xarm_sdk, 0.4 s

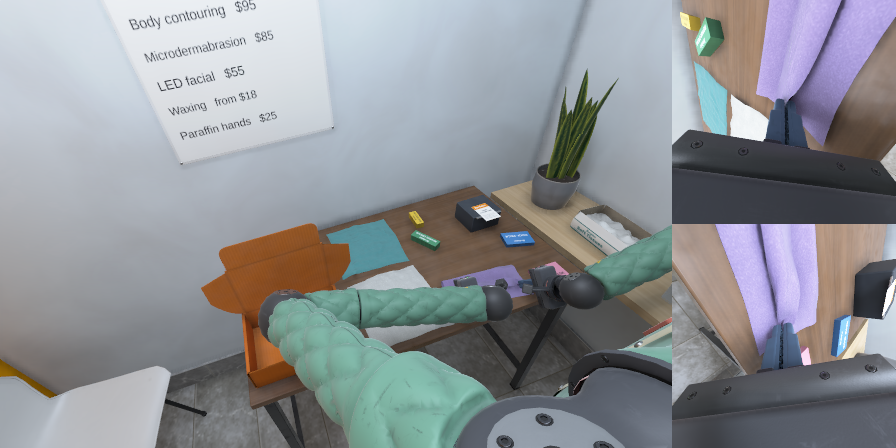R 504 -338 21, 70 -11 -70, 70 -10 71, 2. L 568 -130 21, 70 -10 -71, -70 10 -70, 2. Base. Camera 100 354 856, 74 -22 -64, -38 -92 -12
right.set_servo_cartesian([504.0, -338.3, 21.3, 134.7, 0.2, 81.4])
right.set_gripper_position(14)
left.set_servo_cartesian([568.0, -130.4, 20.8, -135.2, 0.1, -98.4])
left.set_gripper_position(15)
base.move(0.0, 0.0, 0.0)

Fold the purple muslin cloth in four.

right.set_servo_cartesian([502.1, -338.0, 22.1, 136.2, 0.4, 81.4])
right.set_gripper_position(99)
left.set_servo_cartesian([566.0, -129.9, 21.6, -136.4, 0.2, -98.4])
left.set_gripper_position(100)
base.move(0.0, 0.1, 0.0)
